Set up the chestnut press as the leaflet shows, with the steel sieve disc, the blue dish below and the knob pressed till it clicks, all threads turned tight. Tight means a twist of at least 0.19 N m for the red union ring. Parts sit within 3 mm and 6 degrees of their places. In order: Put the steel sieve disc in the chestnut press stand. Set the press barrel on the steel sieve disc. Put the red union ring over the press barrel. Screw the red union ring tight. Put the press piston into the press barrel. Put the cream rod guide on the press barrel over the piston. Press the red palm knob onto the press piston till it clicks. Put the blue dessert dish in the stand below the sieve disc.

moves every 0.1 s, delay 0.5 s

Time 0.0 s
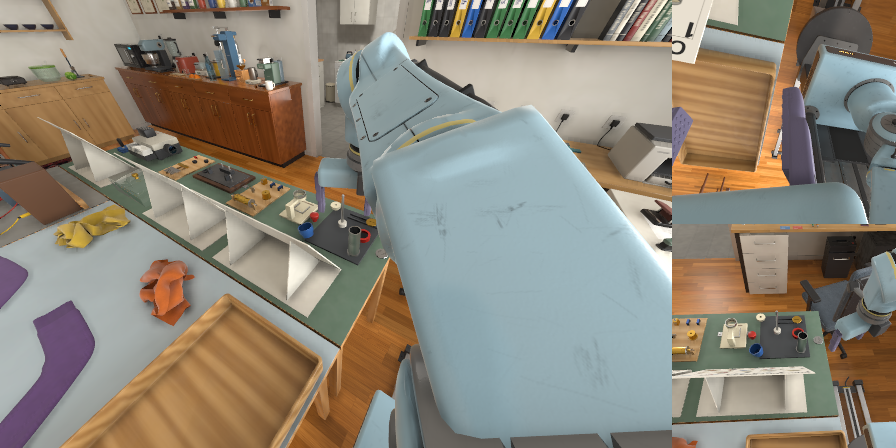C542 R511564330500600506599500488072e516526247

hold
R503507504502499501500
R509519511506496501500
R515530519510494502500
R518537523512492503500
R520541526513491503500
R521542527514491503500
R520542526514492503500
R520541526515492503500
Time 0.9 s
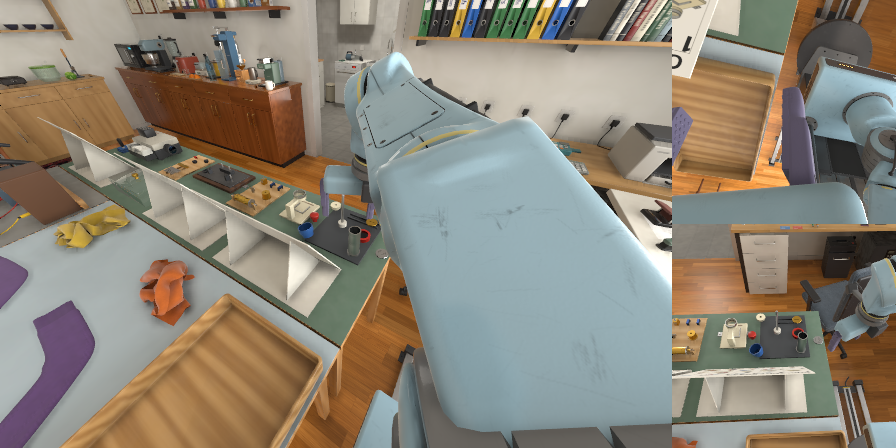C542 R515571334498599514600503493072e517526246

R519539525514491503500
R518537523513492503500
R517535522512493502488
R516533521512493502500
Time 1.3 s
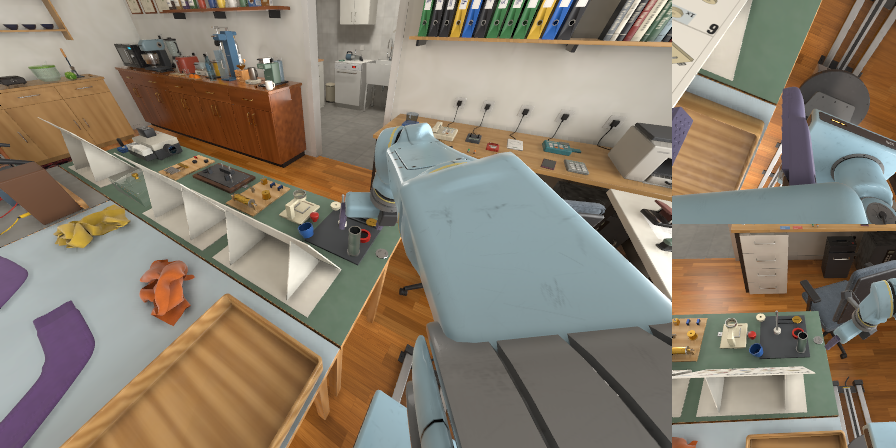C542 R523589346491594532600507507072e519526250

R515530519511493502500
R515529518510493502500
R514529518510493502500
R514528517510494502500e519511531
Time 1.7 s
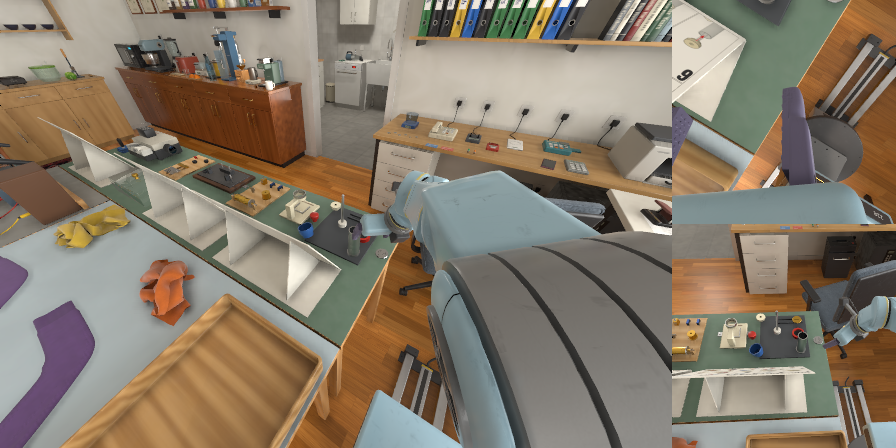C542 R531606356483586547598508520072e524527260

R514527517509494503500e517513532
R514528518510494503500
R515530519511494502500
R516533521512493502500
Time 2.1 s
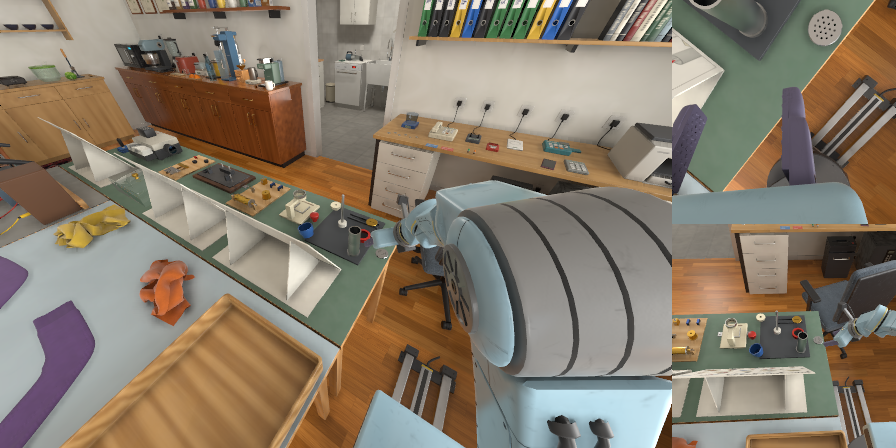C542 R537619364476578558595507531060e532529272

R518535522512492502500
R515530519510493502500
R510521513508495502500
R505511507
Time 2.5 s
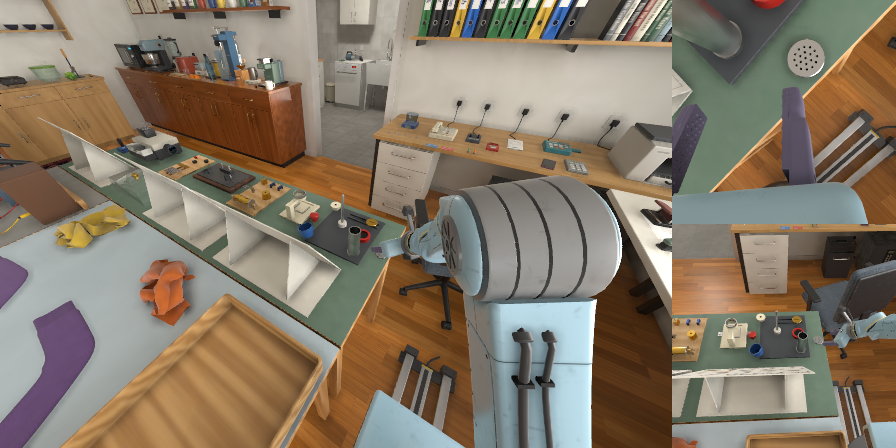C542 R543631372468568566592505540060e537537287

R502504502
hold
hold
R494509506
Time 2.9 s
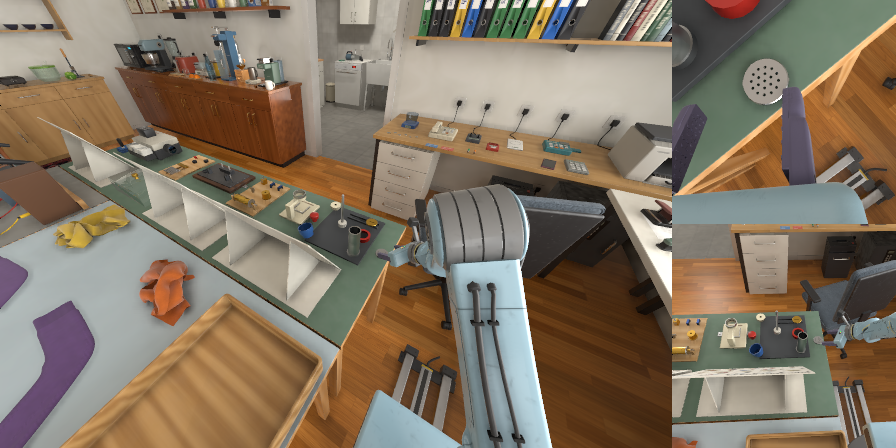C542 R549644380459557572587501549060e542550303

R489517512
R489516512
R492510508
R494507506
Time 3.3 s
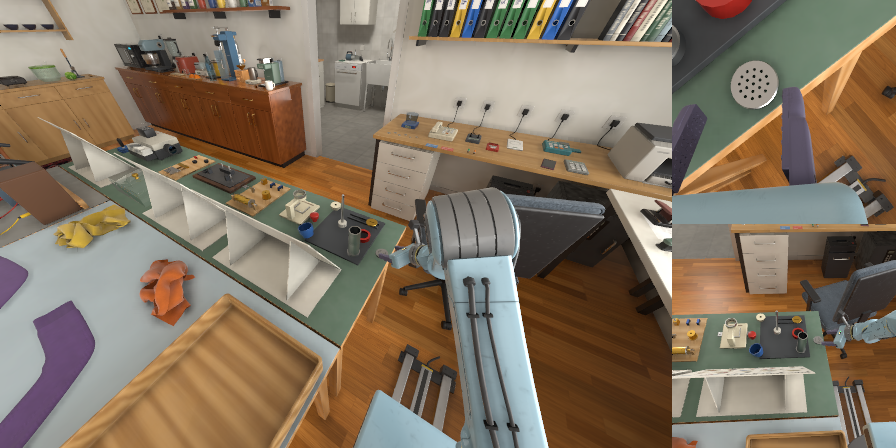C542 R550645380459556572587500549060e542551304

R494506505
R497504502
hold
R500500500
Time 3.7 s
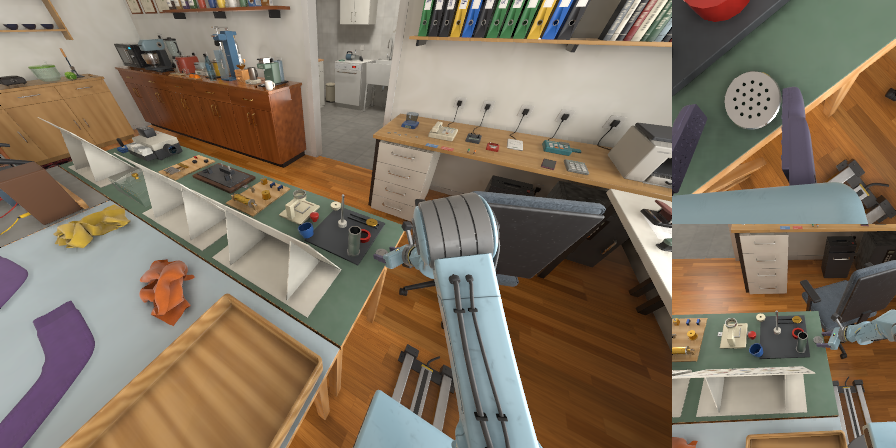C542 R545651385459556572587500549060e540557309

R500500500500500500460
R500500500500500500460
R500500500500500500460
R500500500500500500460
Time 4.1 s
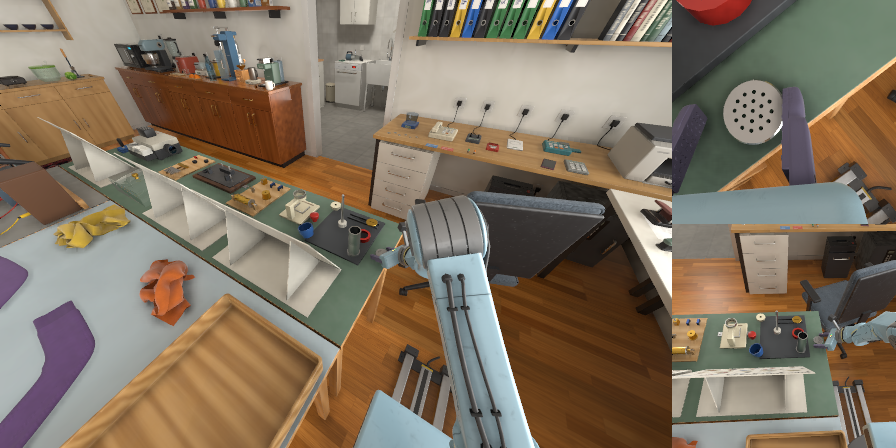C542 R544653386459556572587500549060e539558310

R500500500500500500490
R500500500500500500490
R500500500500500500490
hold
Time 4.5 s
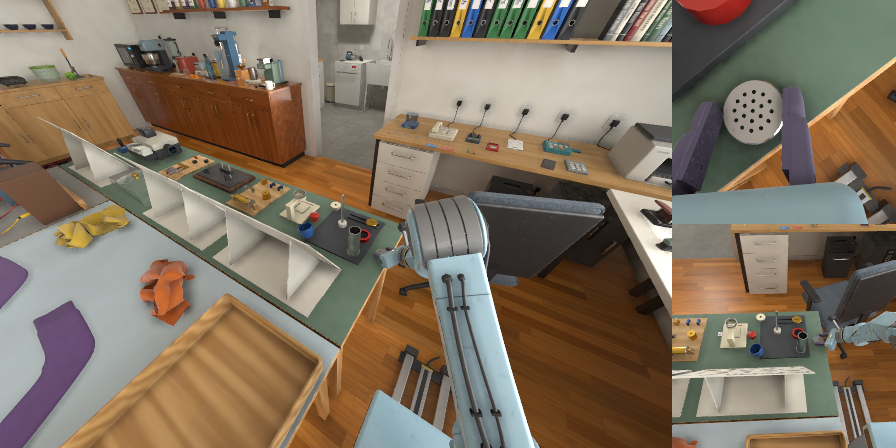C542 R544653386459556572587500549045e539558310

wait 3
R500488501
R501474502500499499500
R504464505499497498500
R507460510497496498500e508481484
R510456512496496498500e508483485
R511454513496495497500e508485486
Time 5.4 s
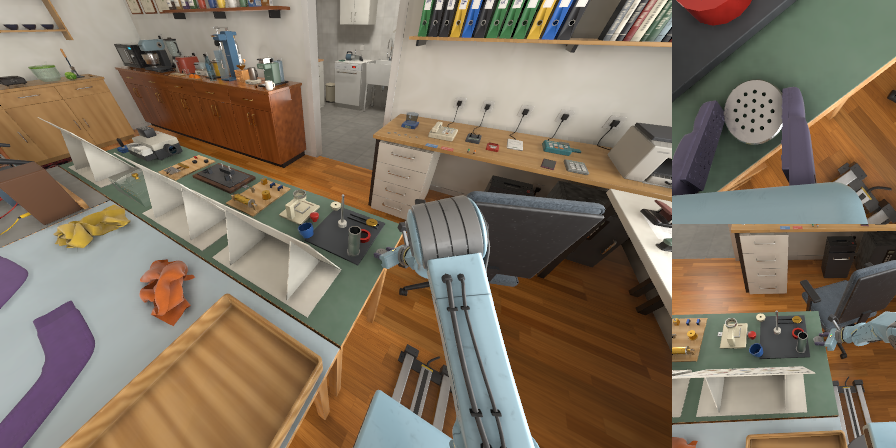C542 R544653386459556572587500549045e539557309

R512452514496495497500e508488489
R511453515495495497500e506492493
R510453514495494497500e505496497
R510453514496494497500
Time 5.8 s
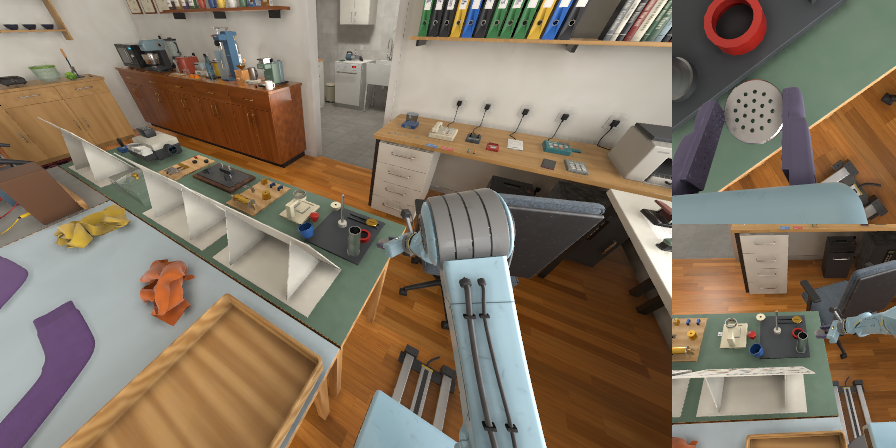C542 R546636389457559568585499553045e542548302

R511454513496495497500
R510459512496496498500
R507468510497496498500
R505478507
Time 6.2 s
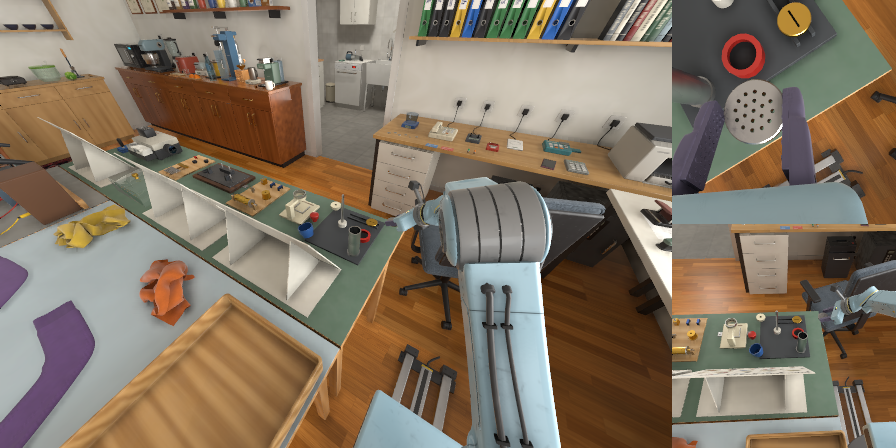C542 R551616395455566561580499560045e544545298

R503489504500499499500
hold
hold
hold
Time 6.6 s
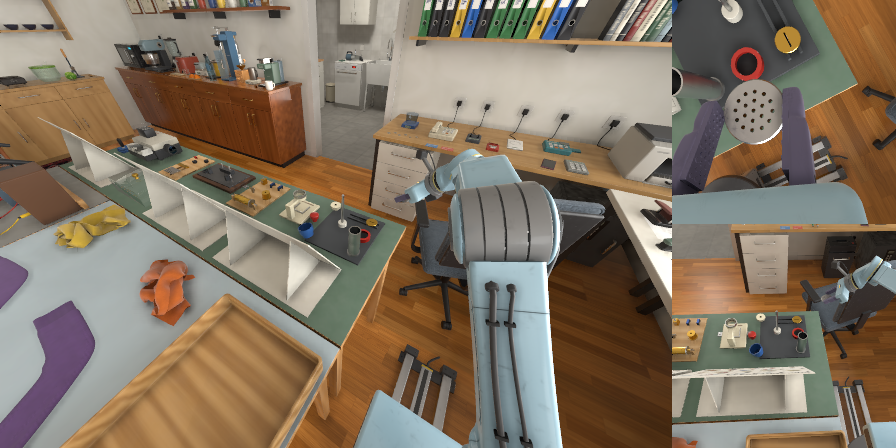C542 R556596401454572552575500566045e548546300

hold
B504500505
B512500514
B522500524
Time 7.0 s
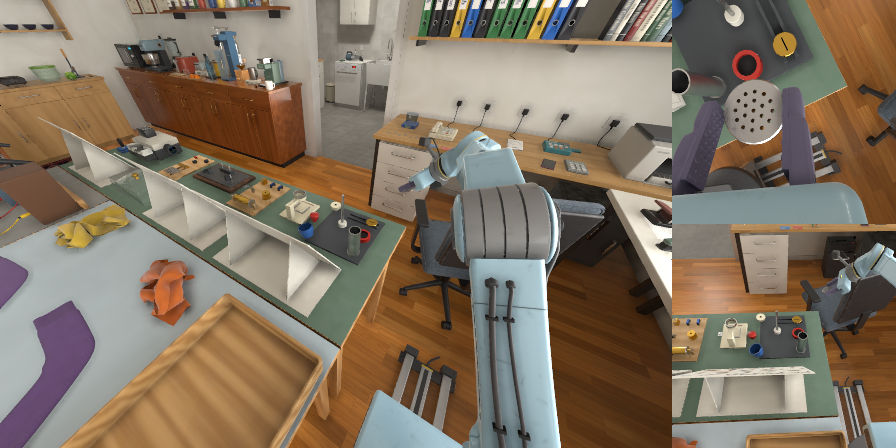C542 R557593402454572552574500567045e549547301

B531500533
B539499542
B546497550
B552494556
B558492562
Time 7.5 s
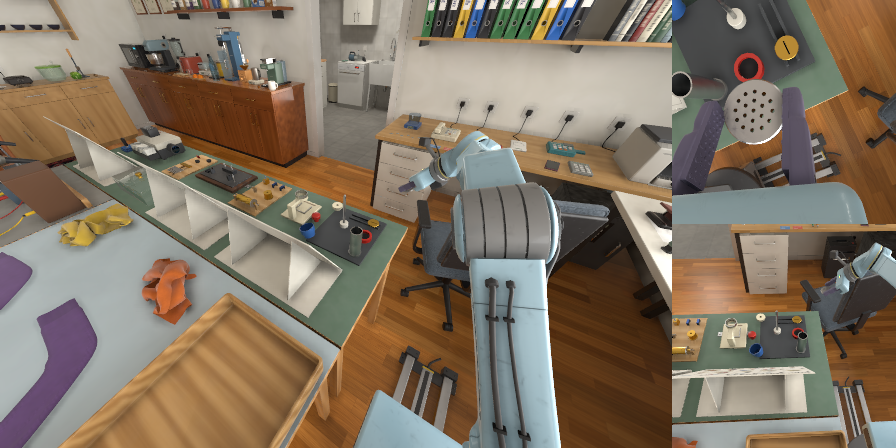C542 R557593402454572552575499567045e549546301

B563489567
B564484569
B566481572
B564478570
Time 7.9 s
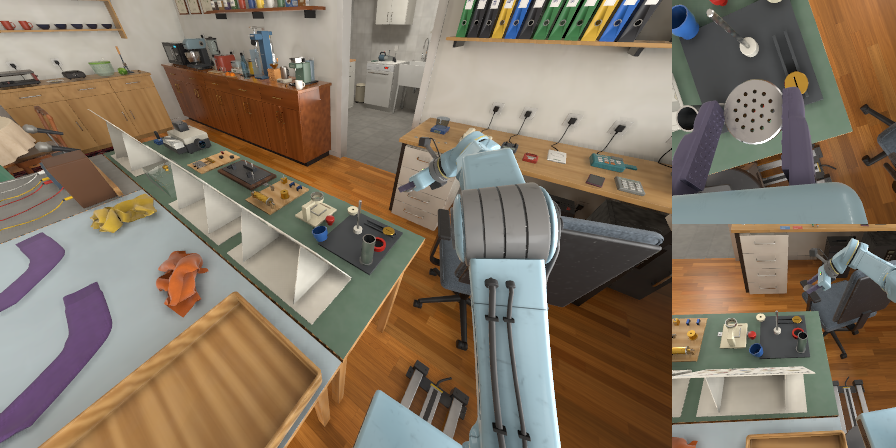C542 R557593402454572552575499567045e549547301

B562474571
B558472568
B554470565
B547471559
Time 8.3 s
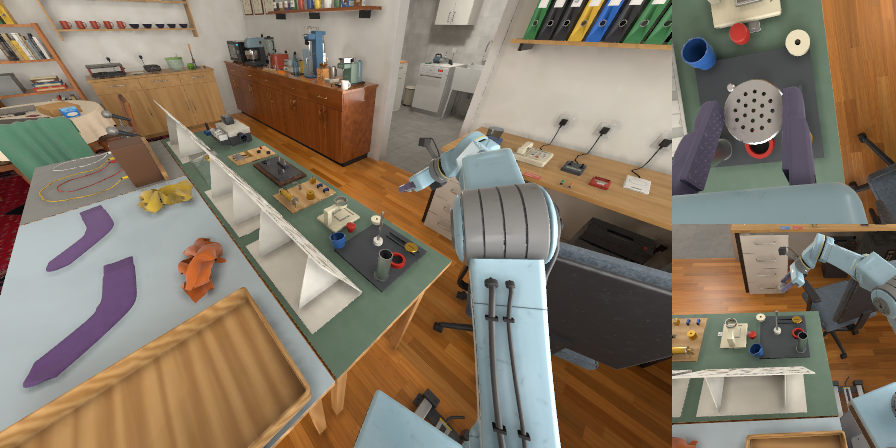C542 R556593402454572552575499567045e549547303

B540473553
B532475545
B526479537
B520483529
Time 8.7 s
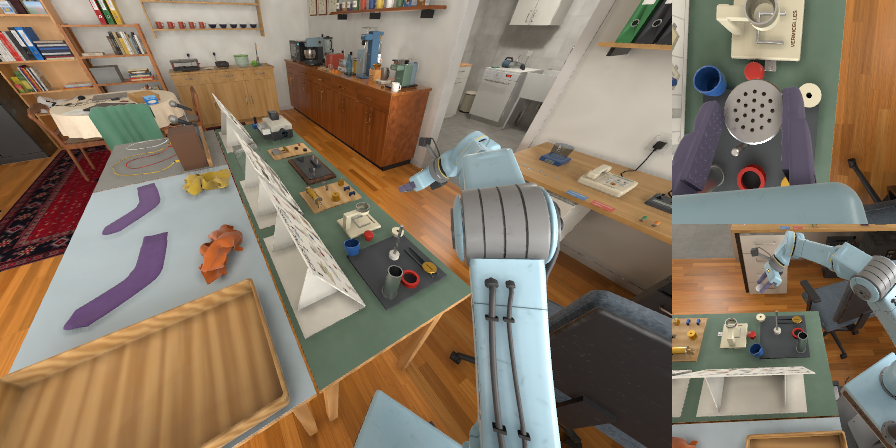C542 R556593402454572552574500567045e550547302

B512488519
B506495509
hold
hold
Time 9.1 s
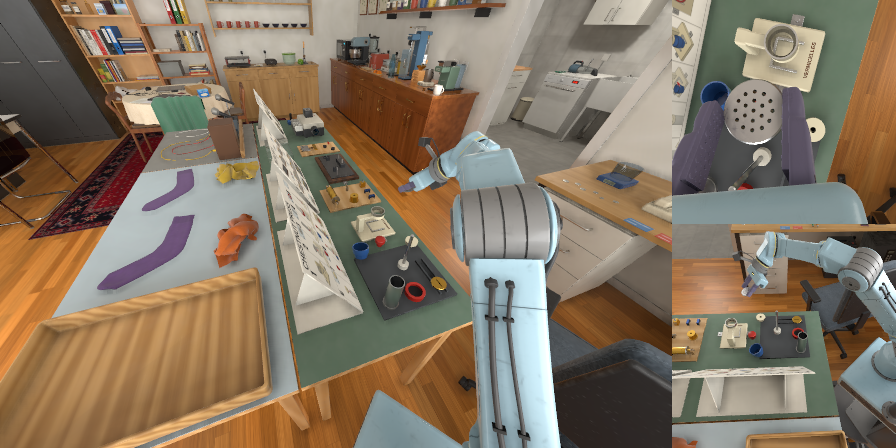C542 R556593402454572552574499567045e549546301

hold
R500500500
hold
hold
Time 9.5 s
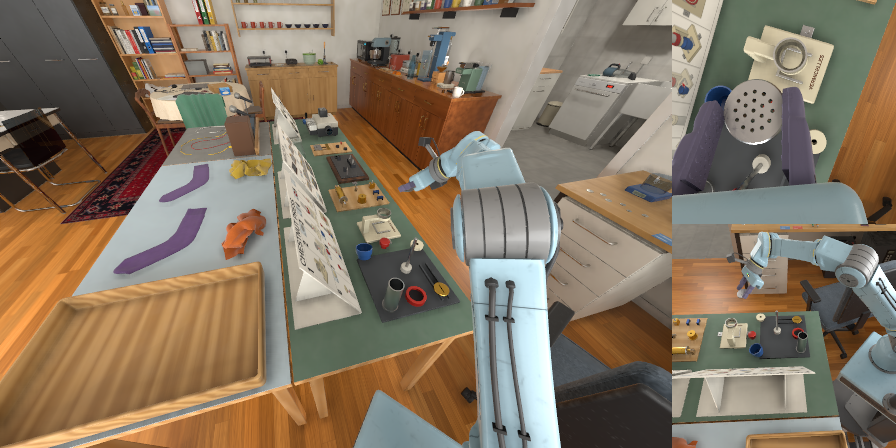C542 R557593402454572552574500567045e549547300

hold
R500513504
R499527508
R499540511
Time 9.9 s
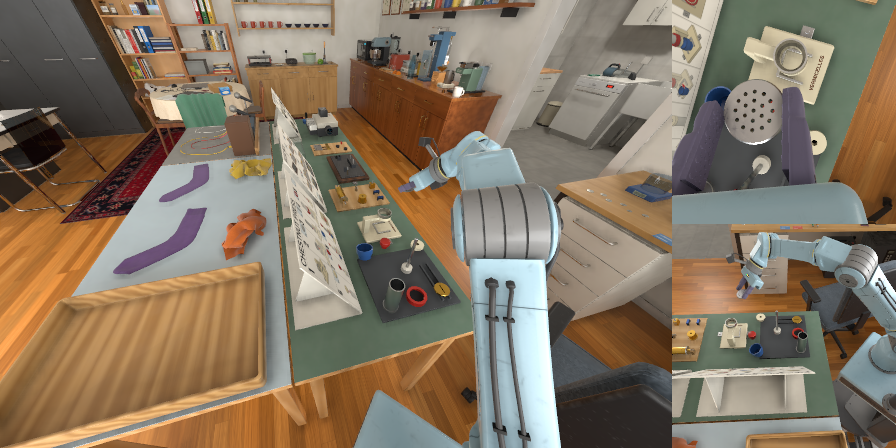C542 R556593402454572552574499567045e549546301

R499545512
R499546512
R498543512500499500500
R499532509
R499522506
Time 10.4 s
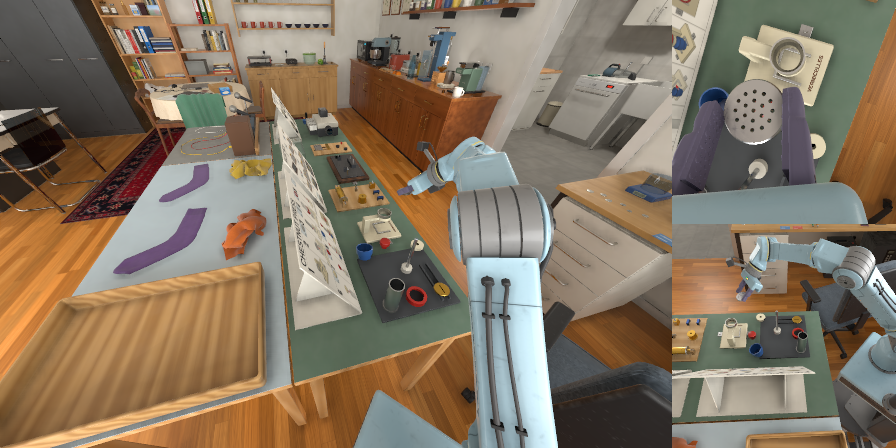C542 R556601404454572552574500567045e549550304

R500510502
hold
R500500500
hold
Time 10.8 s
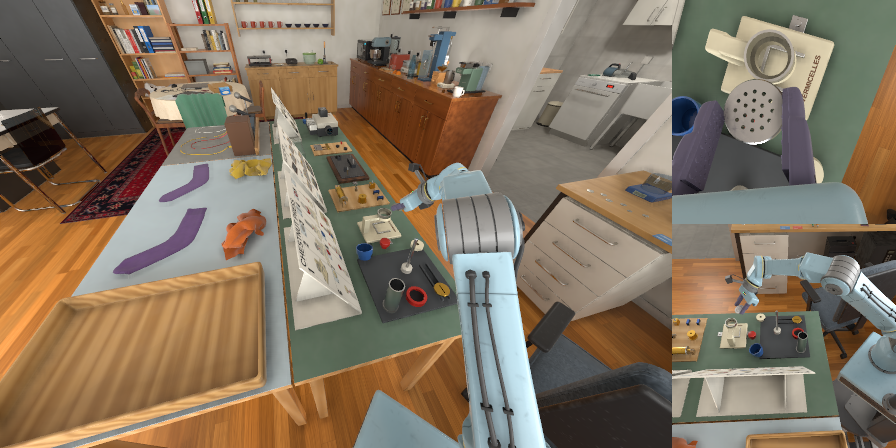C542 R556620409454572551574499567045e550559312

hold
hold
R494502507500500501500
R487505514
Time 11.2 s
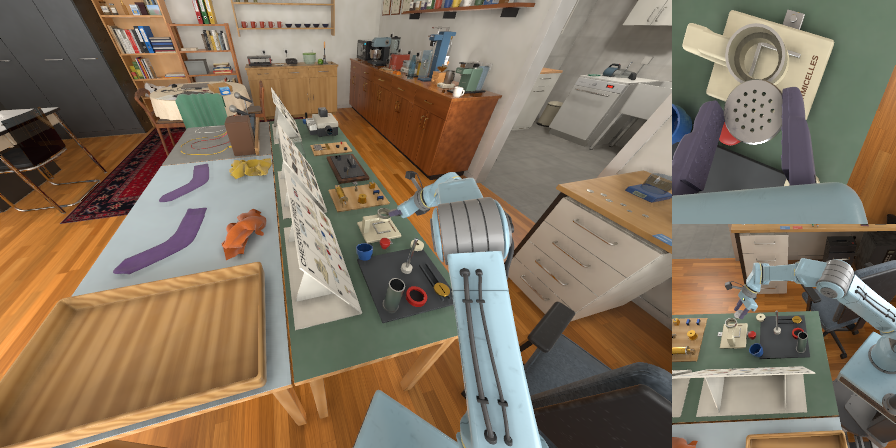C542 R555624410454572551574499567045e550561313

R483507517499500500500
R485506515
R490506511
R495507507
R498507503500500501500
R499506501
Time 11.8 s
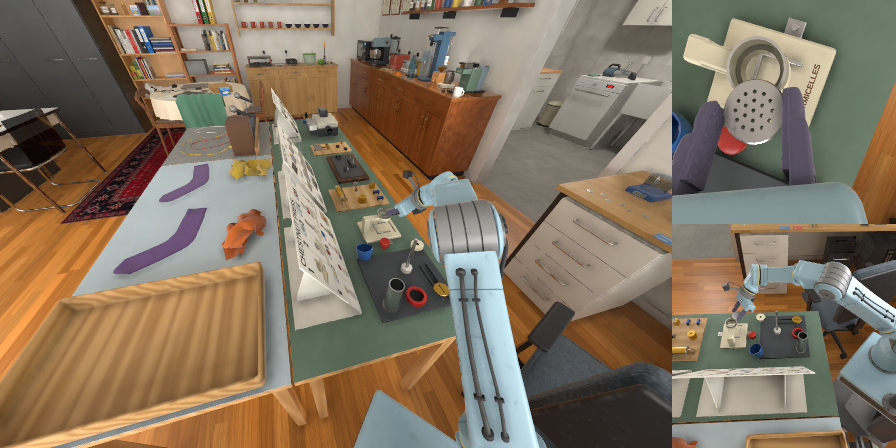C542 R552626414453572551574500568045e548565316

R499503500
hold
hold
hold
